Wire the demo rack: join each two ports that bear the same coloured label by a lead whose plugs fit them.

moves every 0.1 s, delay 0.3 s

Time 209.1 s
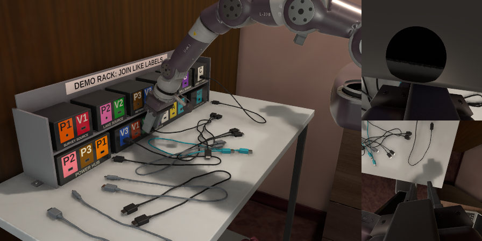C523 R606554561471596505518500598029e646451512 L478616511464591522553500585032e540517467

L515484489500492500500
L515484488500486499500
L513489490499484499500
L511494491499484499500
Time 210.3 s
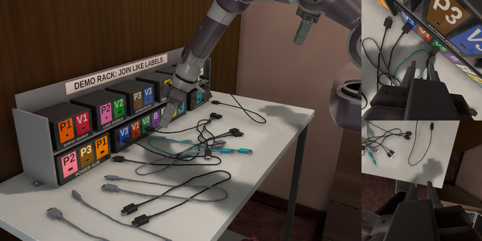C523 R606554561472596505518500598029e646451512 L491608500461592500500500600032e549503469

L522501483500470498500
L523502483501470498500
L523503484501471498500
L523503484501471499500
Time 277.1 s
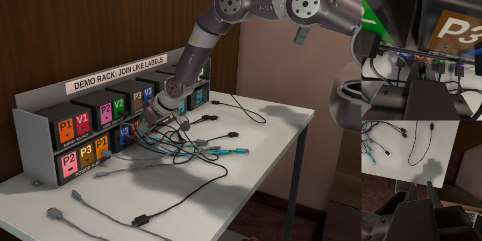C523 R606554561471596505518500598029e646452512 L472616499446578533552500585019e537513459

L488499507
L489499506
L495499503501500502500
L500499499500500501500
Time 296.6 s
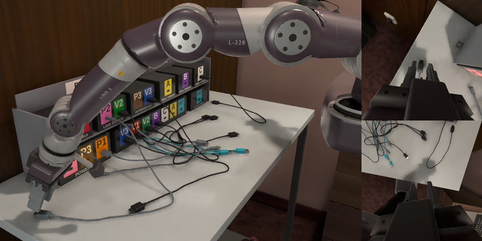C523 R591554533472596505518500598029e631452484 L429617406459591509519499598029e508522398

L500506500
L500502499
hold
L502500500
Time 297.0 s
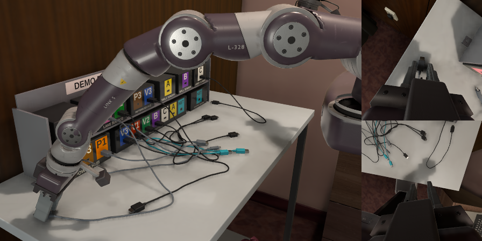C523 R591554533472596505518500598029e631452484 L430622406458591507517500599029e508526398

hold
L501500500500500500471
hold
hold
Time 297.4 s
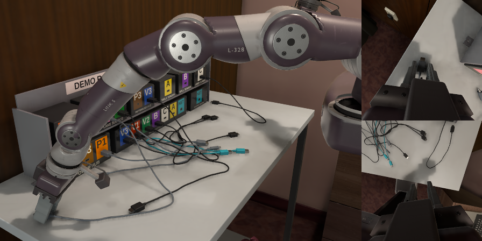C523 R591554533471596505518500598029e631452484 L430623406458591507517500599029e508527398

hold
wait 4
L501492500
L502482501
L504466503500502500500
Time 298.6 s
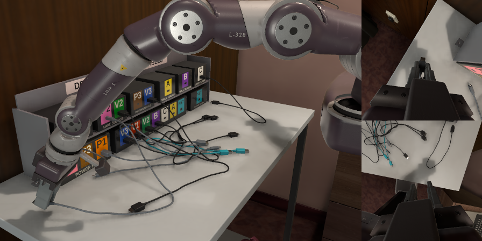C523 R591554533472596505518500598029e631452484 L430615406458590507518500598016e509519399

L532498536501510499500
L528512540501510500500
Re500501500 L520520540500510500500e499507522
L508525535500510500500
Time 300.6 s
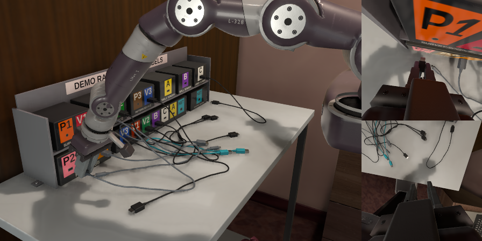C523 R591554533471596505518500598029e631452484 L443615439464590523553500585016e512514413

L495501502
L496501502
L496501503
L494499504
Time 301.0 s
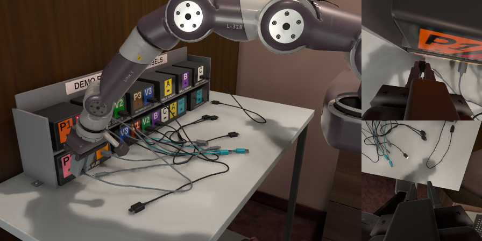C523 R591554533471596505518500598029e631452484 L440615439464591523553500585016e511516413

L493499505
L490498507500500502500
L488498508
L490498506
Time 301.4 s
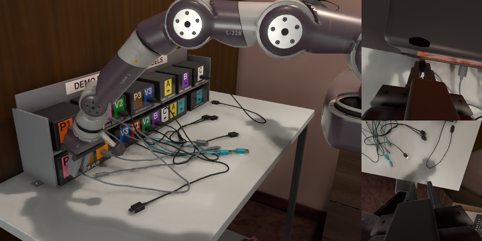C523 R591554533471596505518500598029e631452484 L438616440465591522552500585016e511520414

L492498505502500503500
L498498501502500502500
L503498498501500501500
L504498498
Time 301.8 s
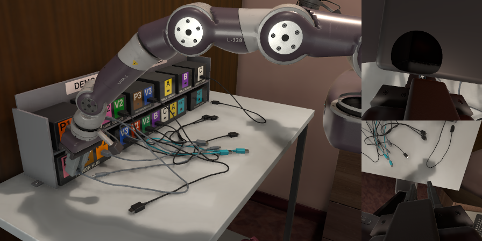C523 R592553533471596506518500598029e631452484 L436616441465591522553500585017e511523414

L504498498500500500500
hold
hold
L502498500
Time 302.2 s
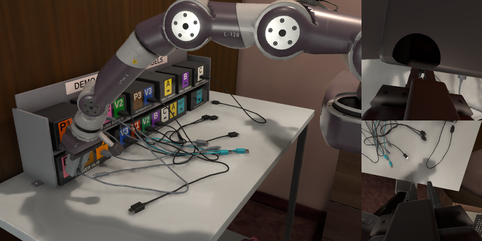C523 R590554534472596505518500598029e631452484 L436616441464590522553500585016e511520414

L500498501499500499513
hold
hold
hold
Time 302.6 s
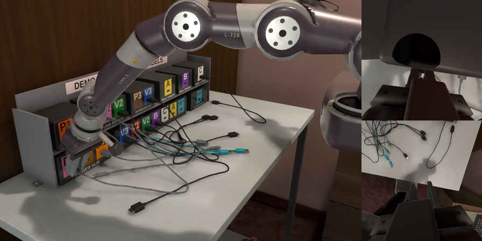C523 R591554533472596505518500598029e631452484 L436616441464591522553500585016e511520414

L501498500
L506492497
L513485492500499500500
L520482487498494495500
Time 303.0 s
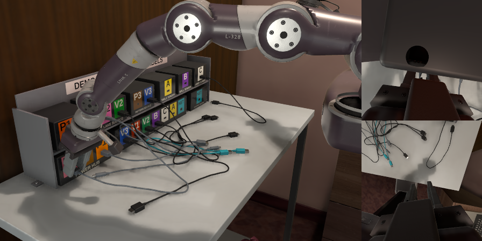C523 R591554533471596505518500598029e631452484 L436616441464591522552500585029e511521414

L523483485495489491503
L519492492495487491500
L513502502496486492500
L510506507497486492500
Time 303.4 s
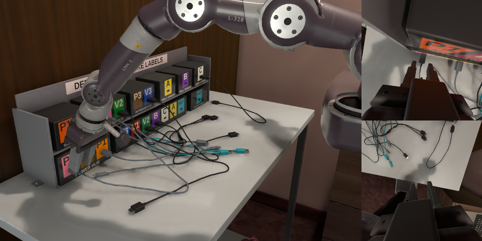C523 R591554533472596505518500598029e631452484 L442610437467593518547500588031e512512413

L509506507498487494500
L507506509499487499500
L504505511500486504500
L503505513501486507500
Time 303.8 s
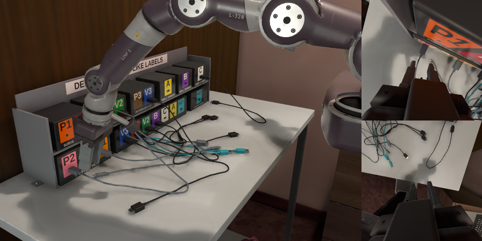C523 R591554533472596505518500598029e631452484 L447610438475597508530500595032e513511417

L502506513501487507500
L502505510501490507500
L501503506500492507500
L501501505500493507500
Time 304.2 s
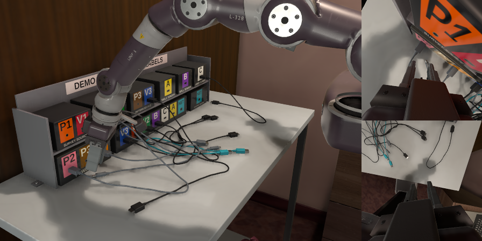C523 R591554533471596505518500598029e631452484 L449613444469595502507500600032e515512422

L501501504500494506500
L501500503500496504500
hold
hold
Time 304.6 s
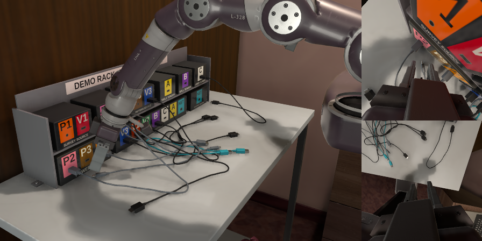C523 R591554533472596505518500598029e631452484 L449615447460592498495500600032e517513427

hold
hold
hold
L501500499
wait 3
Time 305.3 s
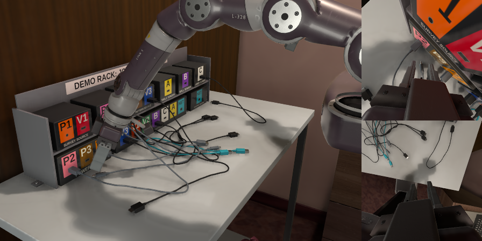C523 R591554533471596505518500598029e631452484 L449615448458591497493500600032e518514428

L506505501500501500500
L510511503500502500500
L507513502
L503512501
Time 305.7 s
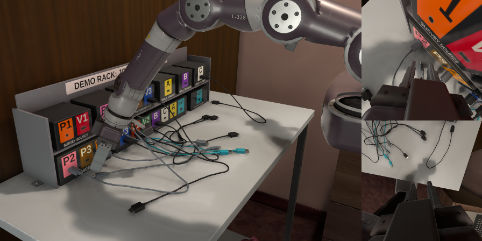C523 R591554533471596505518500598029e631452484 L449616448458591497493500600032e518514428

L501510499
L501506499
L501502499
L501501499
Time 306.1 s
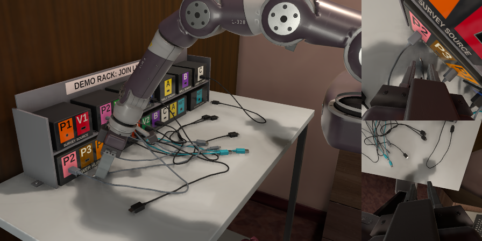C523 R591554533471596505518500598029e631452484 L452621449458591497495500600032e518517429

hold
hold
L501501499500500500468
hold
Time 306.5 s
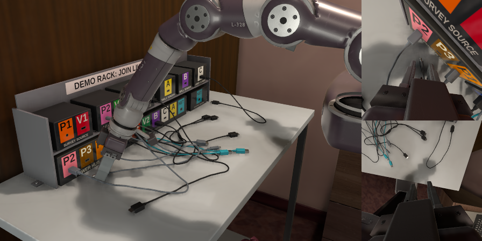C523 R591554533471596505518500598029e631452484 L452623449458591498495500600032e518519429

hold
hold
hold
hold
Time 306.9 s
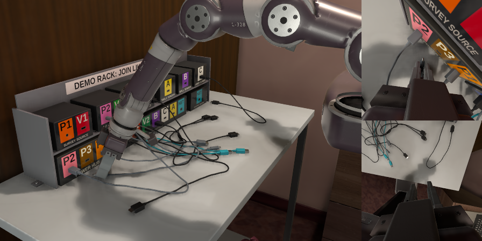C523 R591554533471596505518500598029e631452484 L452623449458591498495500600010e518519429

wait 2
L501493499
L501484498
L500476495500503497500
L501474492500506494500
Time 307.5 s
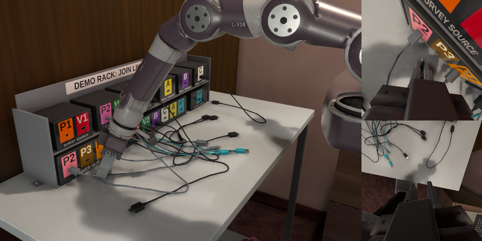C523 R591554533471596505518500598029e631452484 L452623449458591498495500600010e518519429

L501473491500506493500
L500473491500507493500
L500474491500509493500
L500474489499512493500
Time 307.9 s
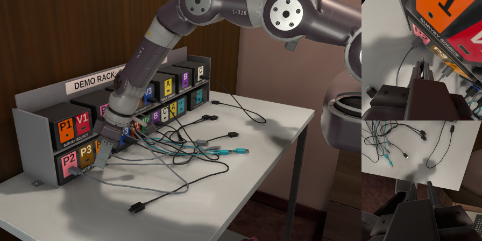C523 R591554533471596505518500598029e631452484 L452613446463593500500500600010e517511427

L500475489499513493500
L498474489500514494500
L490473491501519501500
L483474494504523509500
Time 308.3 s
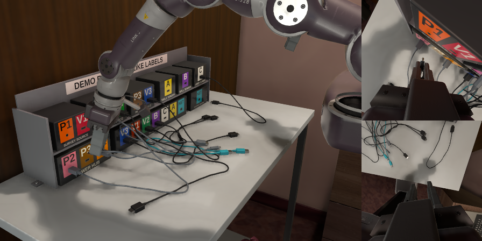C523 R591554533471596505518500598029e631452484 L451602442473596504515501599010e517503421

L484486501506520512500
L487498506506514511500
L492502504503508507500
L497501502501503503500
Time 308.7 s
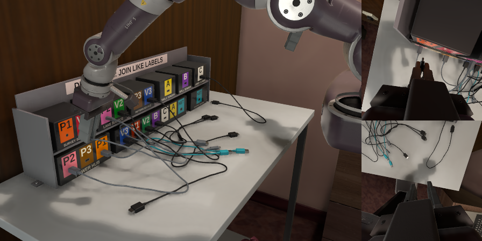C523 R591554533471596505518500598029e631452484 L447592439472595513540499592010e517496415

hold
L501499500
hold
hold
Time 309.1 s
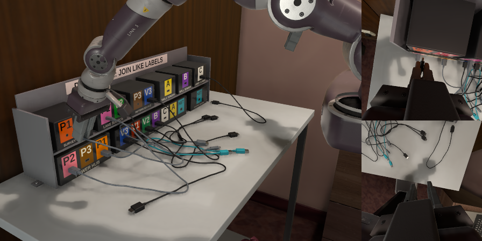C523 R591554533472596505518500598029e631452484 L443592441464591522552500585010e517497413

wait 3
L496498499
L492498498500500501500
L492499499
L494500501
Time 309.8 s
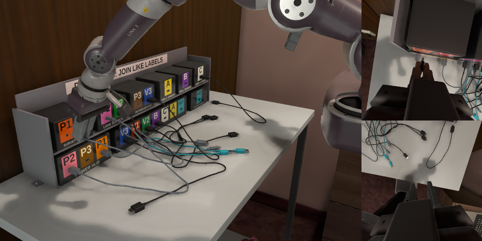C523 R591554533471596505518500598029e631452484 L443592441464591522552500585010e517497413

L495501502
L496501503
L495500504
L493498505
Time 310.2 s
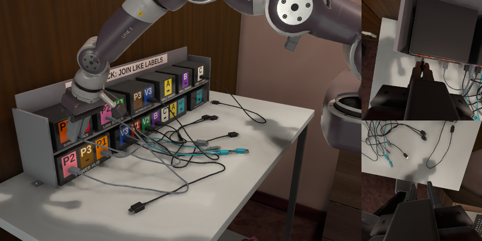C523 R591554533472596505518500598029e631452484 L439592441464591522552500585010e515500413

L489498507501500502500
L488498508
L491498506
L492497504
